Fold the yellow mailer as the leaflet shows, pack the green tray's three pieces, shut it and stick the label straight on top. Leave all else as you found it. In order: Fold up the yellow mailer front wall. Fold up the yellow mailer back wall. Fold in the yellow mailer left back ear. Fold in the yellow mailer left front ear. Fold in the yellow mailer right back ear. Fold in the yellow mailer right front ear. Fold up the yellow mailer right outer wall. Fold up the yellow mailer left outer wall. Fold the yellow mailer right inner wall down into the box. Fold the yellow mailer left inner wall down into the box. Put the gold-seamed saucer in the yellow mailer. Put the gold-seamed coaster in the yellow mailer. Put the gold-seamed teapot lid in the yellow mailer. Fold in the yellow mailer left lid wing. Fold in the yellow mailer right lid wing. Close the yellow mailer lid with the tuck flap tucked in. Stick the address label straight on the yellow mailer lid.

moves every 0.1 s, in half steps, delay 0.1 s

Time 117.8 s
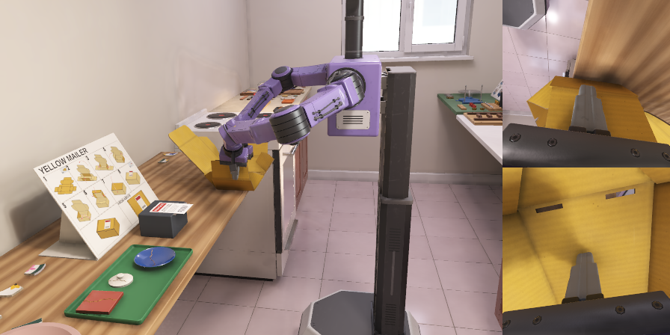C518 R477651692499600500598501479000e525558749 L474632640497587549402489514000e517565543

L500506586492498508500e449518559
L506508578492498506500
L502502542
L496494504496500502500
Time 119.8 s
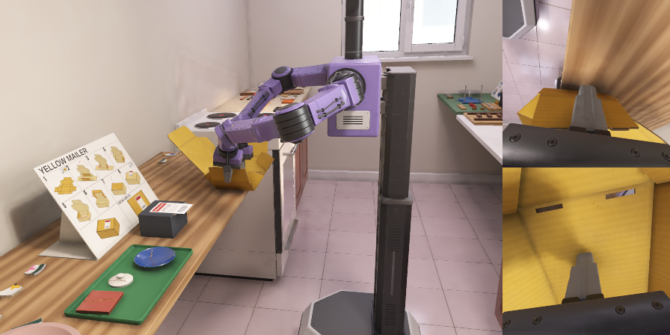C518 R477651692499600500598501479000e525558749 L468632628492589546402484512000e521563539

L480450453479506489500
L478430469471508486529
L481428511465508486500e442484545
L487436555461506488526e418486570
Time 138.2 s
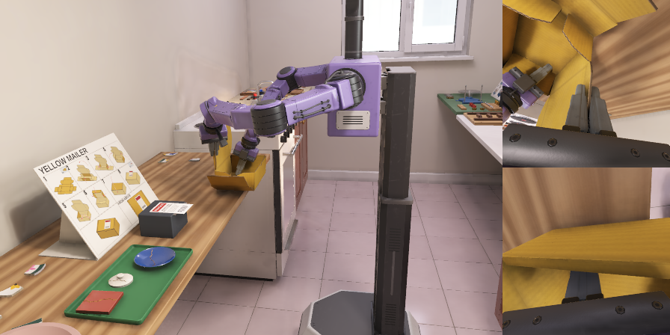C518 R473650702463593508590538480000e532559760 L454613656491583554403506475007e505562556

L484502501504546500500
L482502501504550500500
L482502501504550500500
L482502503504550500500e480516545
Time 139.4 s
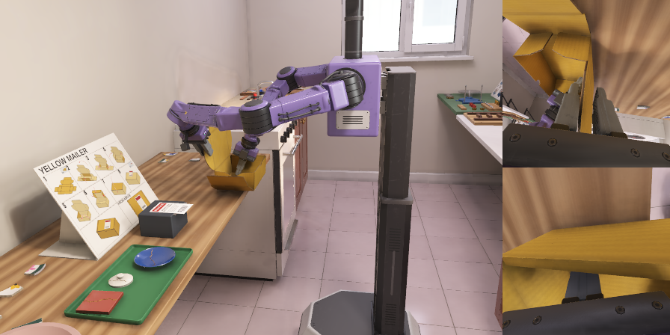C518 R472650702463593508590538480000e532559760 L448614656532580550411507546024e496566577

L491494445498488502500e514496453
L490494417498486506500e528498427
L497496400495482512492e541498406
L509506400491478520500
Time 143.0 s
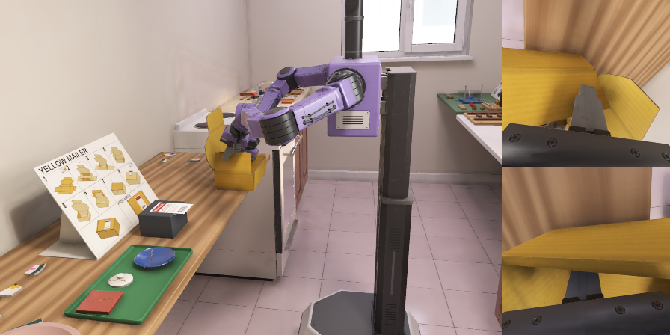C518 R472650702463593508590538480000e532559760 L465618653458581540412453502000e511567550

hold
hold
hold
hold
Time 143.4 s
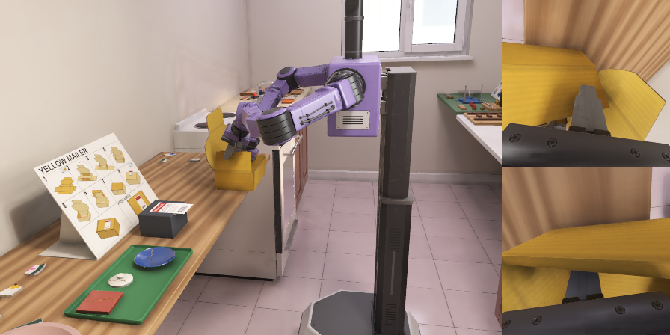C518 R472650702463593508590538480000e532559760 L465618654457581539412453501000e509568552

L503506524494500502500
L508512544488500501500
L511518563482498503500e454522576
L510526571478498505500
L511534567474498505500
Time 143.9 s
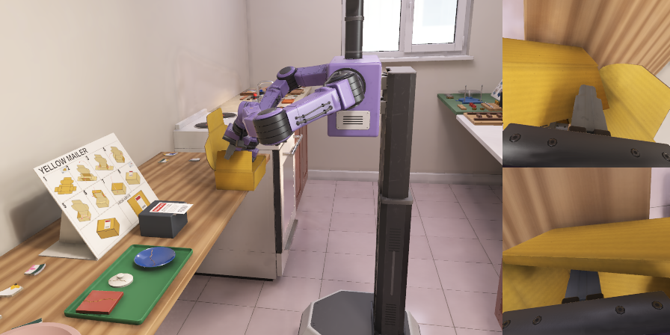C518 R473650702463593508590538480000e532559760 L466618659456582536412452503000e506568557

L511540563470500506500
L509544555468500506500
L510552549466502506500
L506558542468500502500
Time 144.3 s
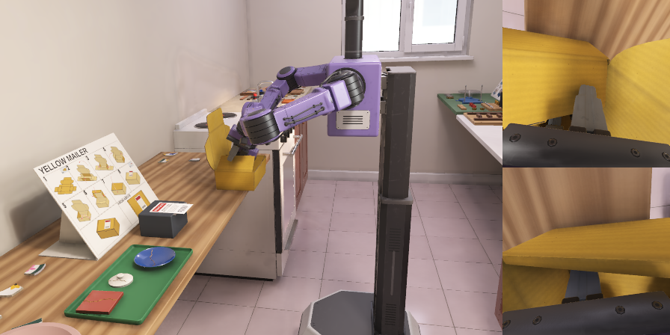C518 R472650702463593508590538480000e532559760 L468624668454585523414450509000e499571572

L504562534472500499500e486520579
L503566524478500493500e495526562
L501568514485500489500e502528544
L498568502489500485500e505524526
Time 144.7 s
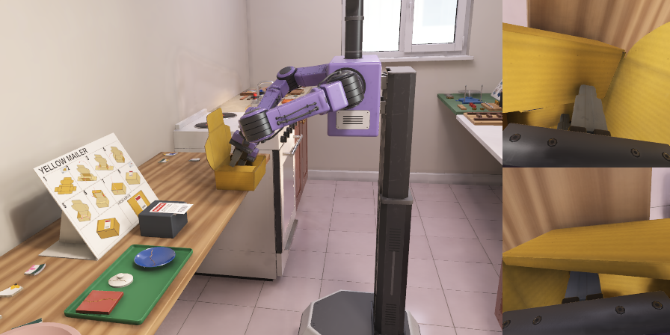C518 R473650702463593508590538480000e532559760 L469632673453588510414452517000e496574585

L493566490489500483500e505520512
L483560477489500485500
L474554469491500490500
L473538473492500494500
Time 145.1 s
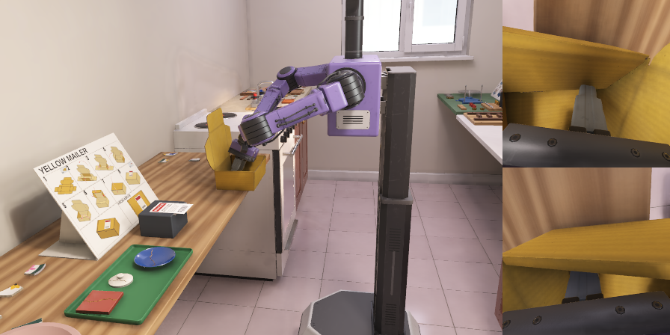C518 R473650702463593508590538480000e532559760 L469642673459591504411459520000e497577588

L479524481
hold
hold
hold
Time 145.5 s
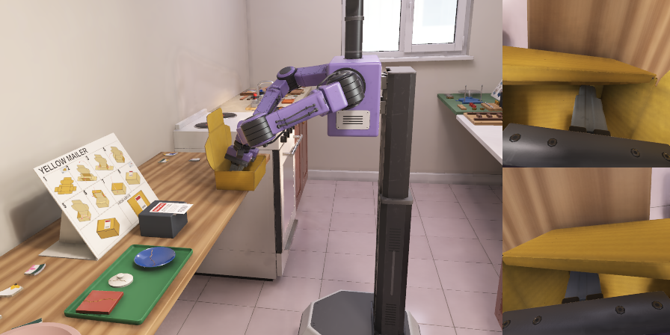C518 R473650702463593508590538480000e532559760 L466646669462593501410463521000e497578587

hold
R500498506506500496500 L495500488
R497484510512500497500 L493500478
R499476520514498497500 L492500470
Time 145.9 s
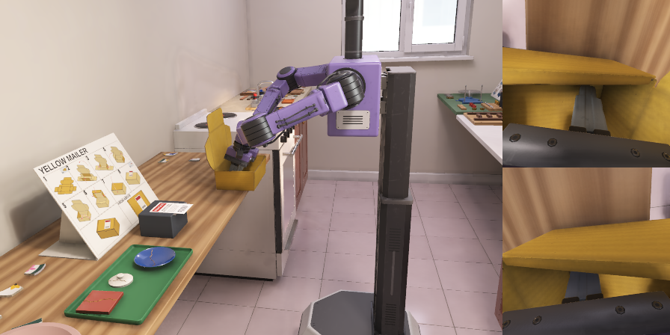C518 R473650702464593509591537481000e532559759 L466646668462592501410463521000e497577586

R499472528512498497500 L494500468
R504478534 L494500470e505500472
R506490540 L494502468e507502474
R506500544 L490508465
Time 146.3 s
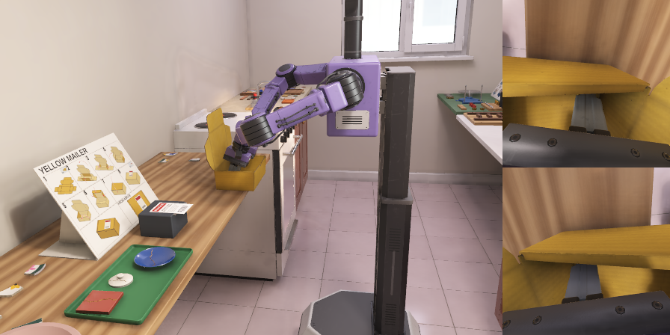C518 R473646704464593512591537483000e532556759 L465645666462592503410462521000e497576583

R504506542 L488512463
R502512536 L488518469
R503520528 L489526473
R501526524e506516506 L491532480
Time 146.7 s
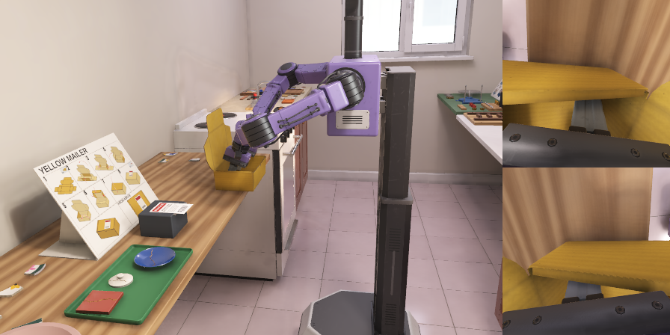C518 R473646707464593512591537484000e533555762 L465645664462593504410462521000e498577581

R501532520 L493532486
R499530512 L494530494
R498528508 L494526498
R498526506 L494524500
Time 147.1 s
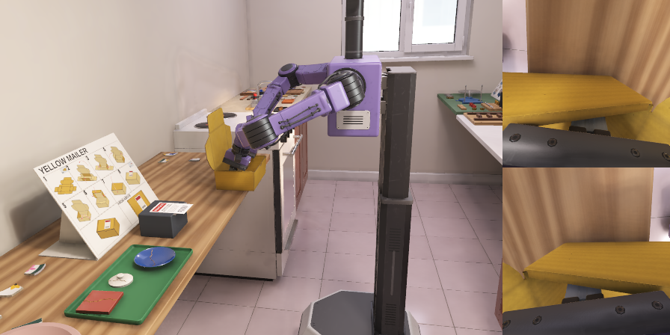C518 R473648708465593512591537484000e533556762 L465648663462593503410462522000e498578581

hold
hold
hold
hold
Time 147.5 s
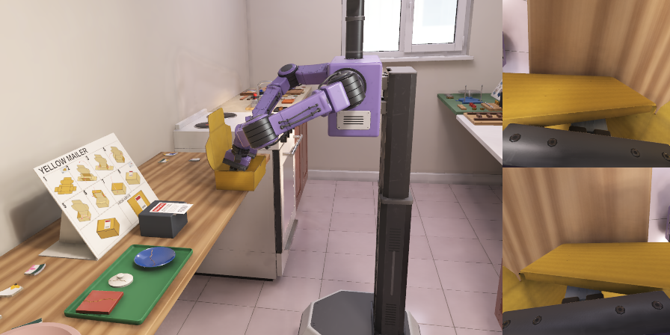C518 R474648708467593513592535484000e533557761 L465648663464593502409464522000e498578582

hold
R488510507502504506500 L484508497500498504500
R480502503 L474502491
R467502486 L461500472
R454502468 L448502453e508494464
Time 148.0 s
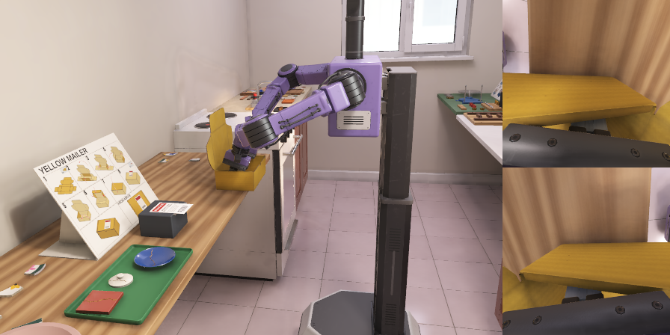C518 R474648708467593513592535484000e533557761 L465648663464593502409465522000e498578582

R447502449 L443502435e512494453
R447504439 L444502425
R447504435e464520430 L444502421
R447504437e466520428 L444504421
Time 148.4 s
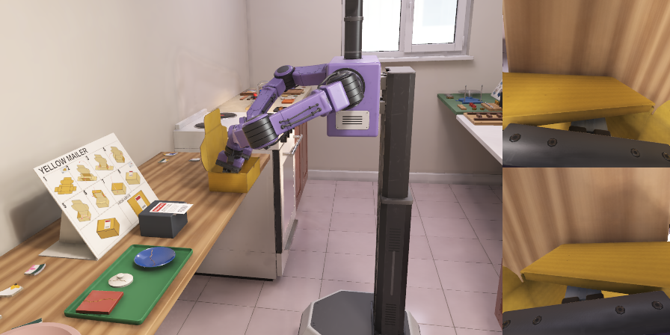C518 R467648701466593513592535483000e528557754 L458648656464593503409464522000e499576576

R447504437e470522428 L442504423
R447506437e472520424 L442504421
R447506437e476522425 L442504421
R447504435e478522421 L442504419
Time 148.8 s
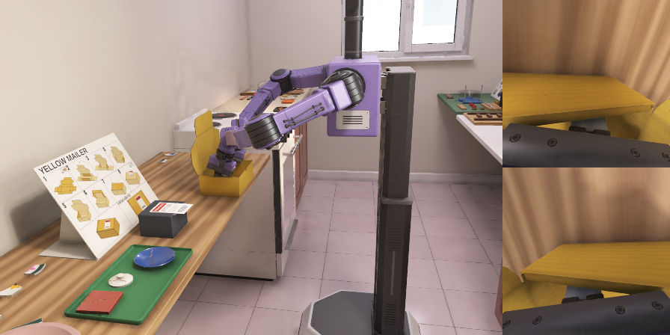C518 R459648691467593513592535483000e523560744 L451648646464593503409464522000e501575570

R447504437 L442504419
R447504437 L442504419
R445504437 L442504419
R445506437 L442506419e513496475
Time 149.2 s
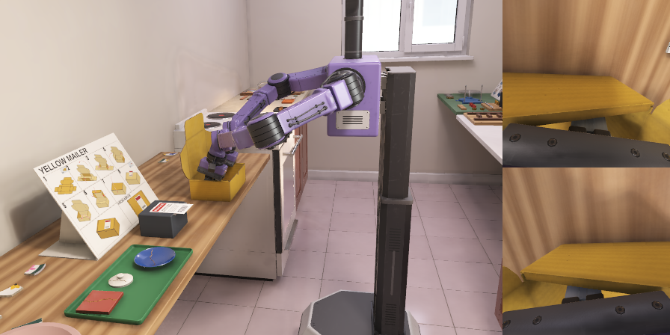C518 R452648681467593513592535483000e520563732 L443648636463593503410464522000e503573564

R447506439 L444506421
R451506445 L448506425
R464504462 L459504442
R475504479
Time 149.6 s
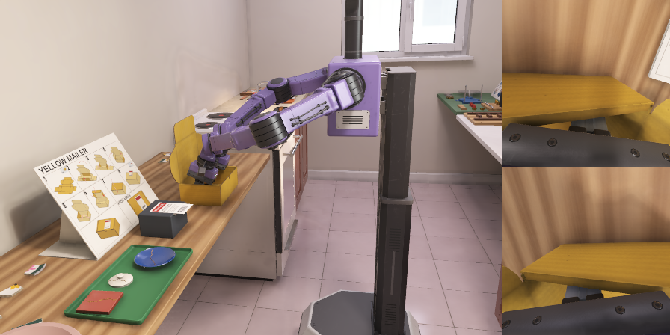C518 R445648671467594513592535483000e519567718 L436648626463593503410464522000e505572561

R486504495
hold
hold
hold
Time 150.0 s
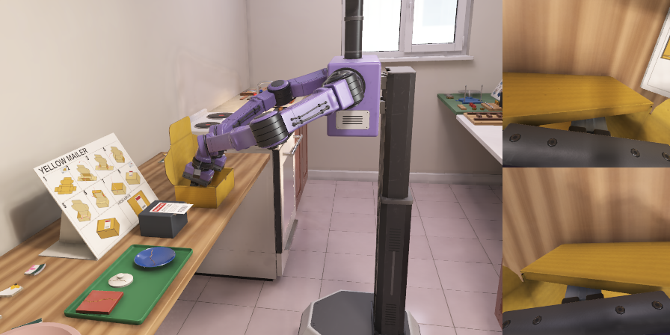C518 R442648668467593513592535483000e520568712 L433648623463593503410464522000e505571560

R496490496502502504500 L498492498
R501470486500502502500e496488504 L504474506498498500500
R515436481496502496500e493468524 L520442505498498494500
R537404480491502490500e488450545 L540412504503498486500
